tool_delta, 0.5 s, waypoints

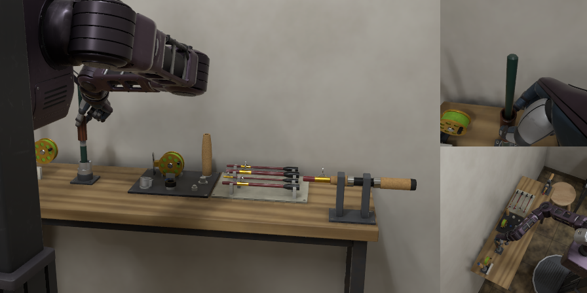R -343 384 1522, -53 82 21, 42 3 91, 10, tips 13 23 104, 13 52 105, 6 38 52, -9 36 47, -18 35 43. Base. Camera 537, 0 28 96, 100 0 0

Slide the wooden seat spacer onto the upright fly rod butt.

R465502552500500500490t501516495i502485495m500500501r501499501l500500500 B500501500
